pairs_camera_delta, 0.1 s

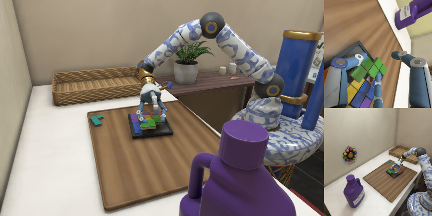R -28 37 856, 18 84 -51, -78 -19 -60, 63, tips 0 -37 147, 38 22 146, -33 19 147. Camera 471, 2 -91 -42

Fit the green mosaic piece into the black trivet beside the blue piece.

position x=+1 y=+4 z=+10 rotation rx=+0.2 ry=-0.1 rz=-0.2 grip=-15 thumb thumb_x=+0 thumb_y=+6 thumb_z=-1 index index_x=+0 index_y=+0 index_z=+0 middle middle_x=+8 middle_y=-9 middle_z=-3
